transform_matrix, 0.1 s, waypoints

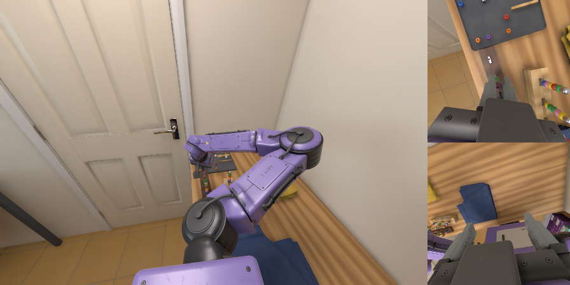R 355 47 496, 0 0 -100, 0 -100 0, 94. L 71 612 140, 15 34 -93, 92 -40 0, 15. Base. Head 84 33. Camera 59 89 636, 9 83 -55, 99 -10 0
right matrix: 1.000 0.000 -0.001 0.355 0.000 -1.000 0.000 0.047 -0.001 0.000 -1.000 0.496; gripper: 0.094
left matrix: 0.369 0.917 0.155 0.071 0.849 -0.400 0.345 0.612 0.378 0.004 -0.926 0.140; gripper: 0.015
base: 0.000 0.000 0.000
head: 1.466 0.577

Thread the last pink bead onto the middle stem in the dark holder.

right matrix: 1.000 0.000 -0.001 0.355 0.000 -1.000 0.001 0.046 -0.001 -0.001 -1.000 0.497
left matrix: 0.369 0.917 0.154 0.071 0.849 -0.400 0.344 0.611 0.377 0.004 -0.926 0.127; gripper: 0.010
head: 1.457 0.575
